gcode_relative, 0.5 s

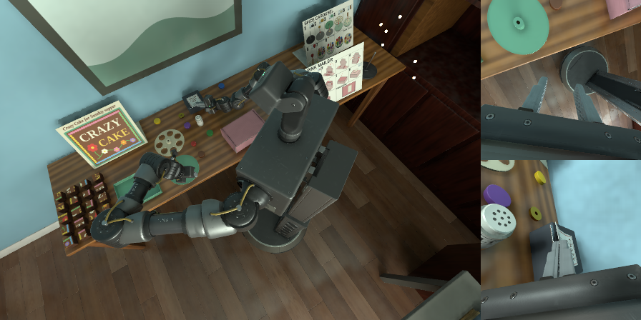R 722 -254 101, 93 19 -33, 36 -21 91, 0. L 418 186 246, 0 -26 -97, -87 -48 13, 45. Base. Camera -24 345 1219, 25 -32 -91, -86 -51 -6

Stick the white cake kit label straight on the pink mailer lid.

T1 G91 G1 X-12.4 Y5.0 Z76.6 A0.0 B0.0 C0.0 S0.4
